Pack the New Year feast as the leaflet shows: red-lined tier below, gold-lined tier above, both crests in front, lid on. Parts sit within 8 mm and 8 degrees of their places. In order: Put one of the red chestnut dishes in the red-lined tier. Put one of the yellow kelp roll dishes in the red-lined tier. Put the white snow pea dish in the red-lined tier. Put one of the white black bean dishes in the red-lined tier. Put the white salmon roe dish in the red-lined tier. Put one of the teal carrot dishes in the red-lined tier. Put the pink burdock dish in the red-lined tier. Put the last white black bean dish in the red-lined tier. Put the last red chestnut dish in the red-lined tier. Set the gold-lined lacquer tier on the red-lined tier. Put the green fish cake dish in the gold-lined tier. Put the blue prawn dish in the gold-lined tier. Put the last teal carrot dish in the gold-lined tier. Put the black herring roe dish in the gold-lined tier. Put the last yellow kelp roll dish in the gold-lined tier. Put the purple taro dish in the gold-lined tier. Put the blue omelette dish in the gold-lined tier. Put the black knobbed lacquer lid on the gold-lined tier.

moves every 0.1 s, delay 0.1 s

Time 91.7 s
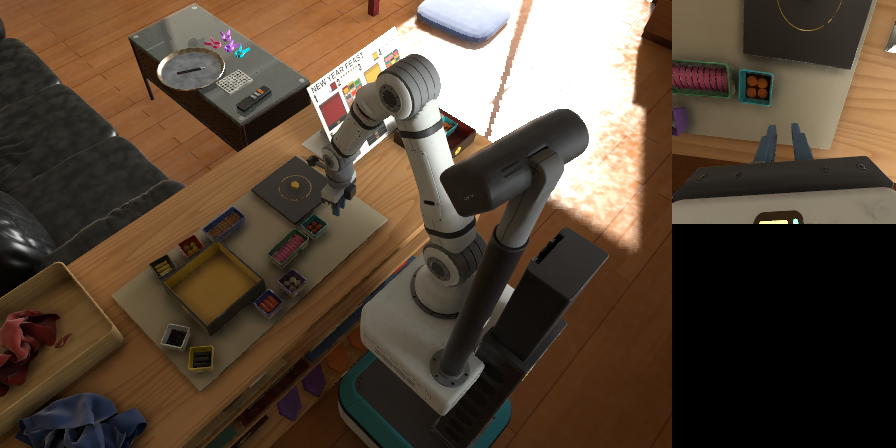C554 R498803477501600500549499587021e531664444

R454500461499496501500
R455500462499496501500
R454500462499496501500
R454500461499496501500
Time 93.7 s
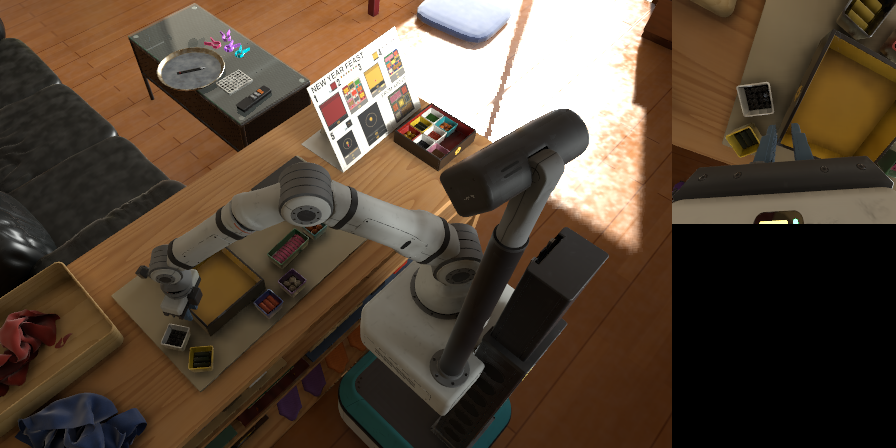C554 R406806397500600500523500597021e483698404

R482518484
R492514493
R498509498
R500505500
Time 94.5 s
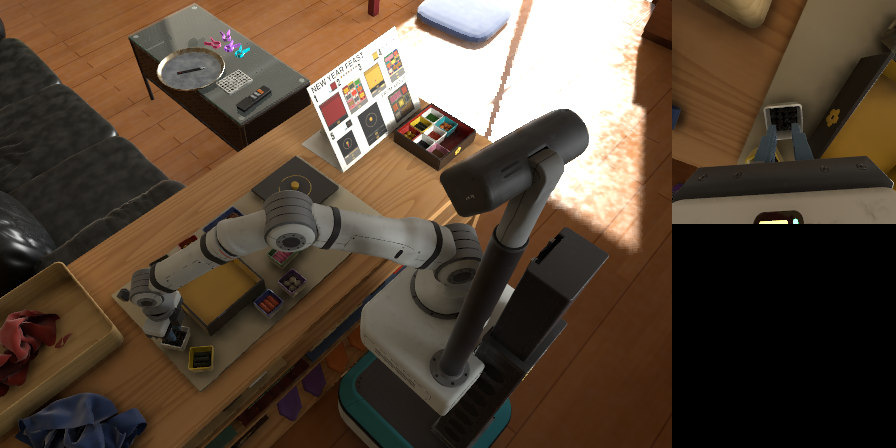C554 R400813391500600500521500598021e478706401

R500502500
R500504500499499501500
R500506500
R501506501
R501506500
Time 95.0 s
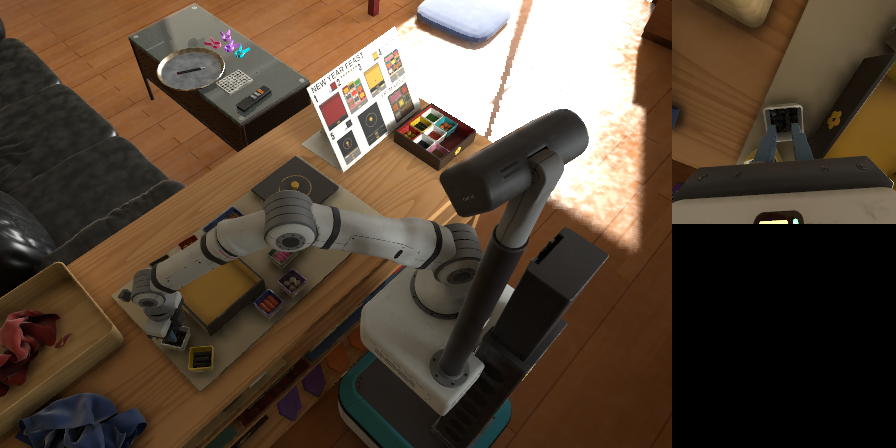C554 R400815391499600499520501598021e478706402

R500506500
R500506500
R500506500
R500505500500500500517
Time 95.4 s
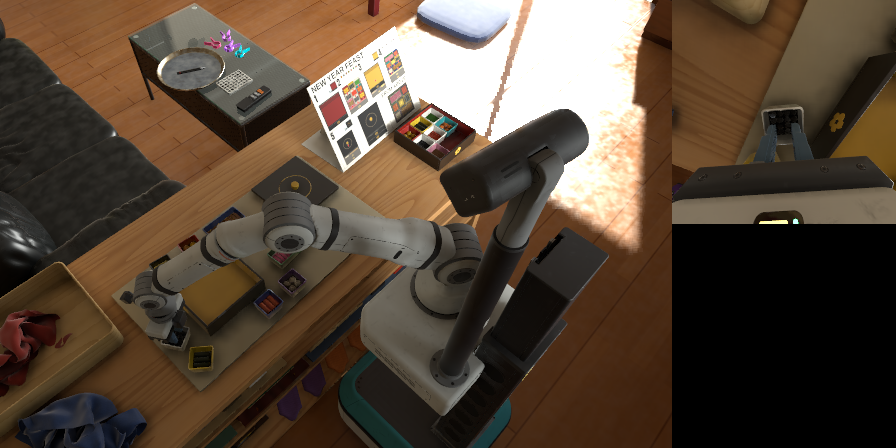C554 R400817391499600499520501598021e478707402

hold
R500501500
hold
hold
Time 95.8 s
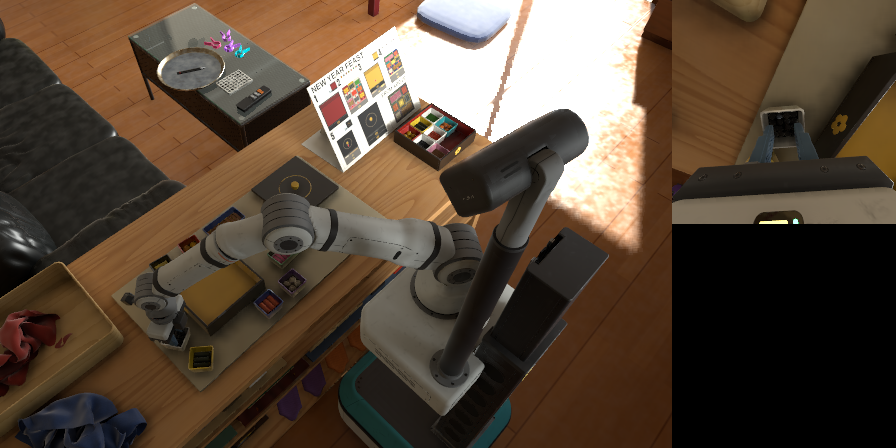C554 R400819392499600499520501598033e477708401

hold
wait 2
R500493500
R500484500501500499500
R500469500
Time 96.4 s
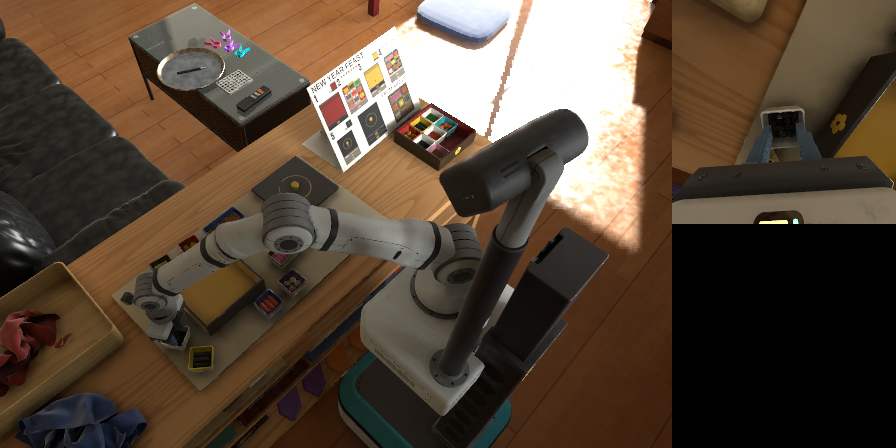C554 R400817392500600500520500598034e477708402

R502458501
R509452507500501500500
R518456515500502500500
R530472526500503500500
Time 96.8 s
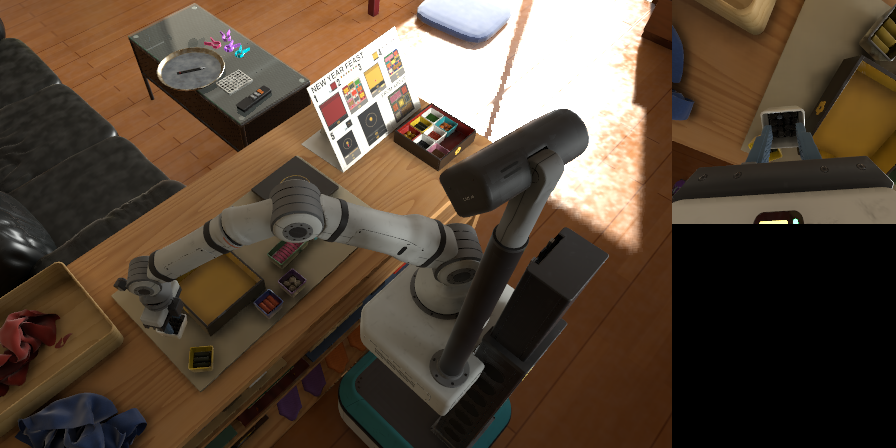C554 R402800393500600500521500598034e482699402

R538488534500503500500
R543498539500504500500
R544499539500504500500
R545499538500504499500
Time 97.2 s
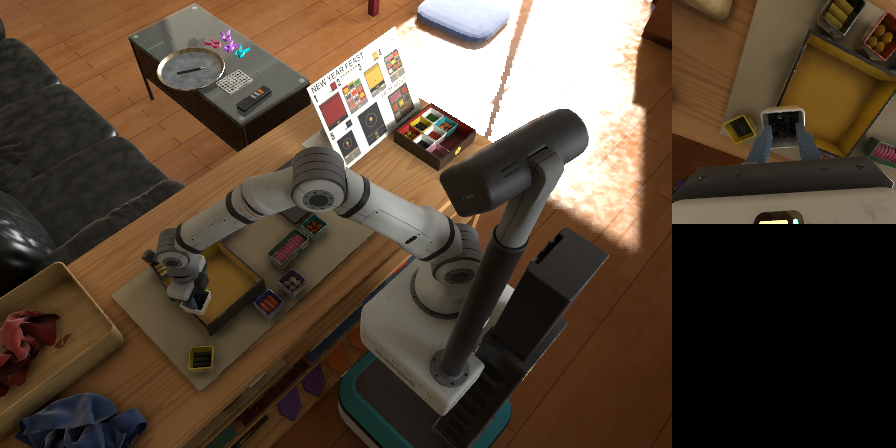C554 R418796407499600500526500597034e493684409

R544499538500503499500
R544500539500504500500
R544500539500504500500
R544500538500504499500
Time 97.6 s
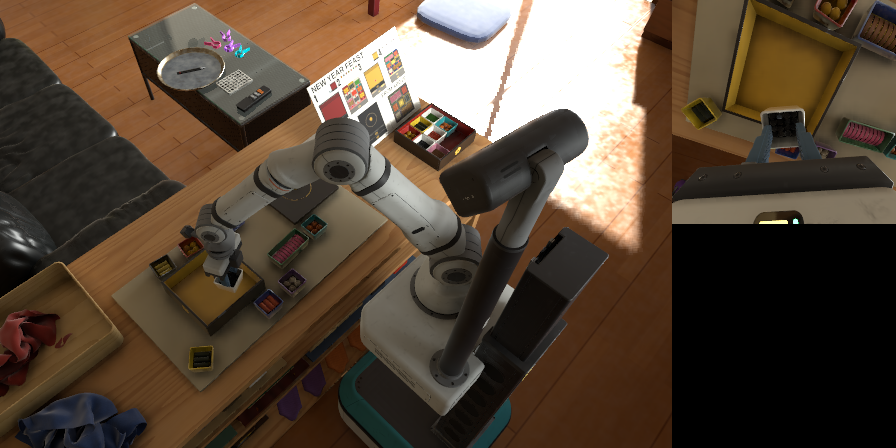C554 R438795425499600500532501595034e506672419

R544500538500503499500
R544500539501503499500
R544499539501504500500
R543499539501504500500
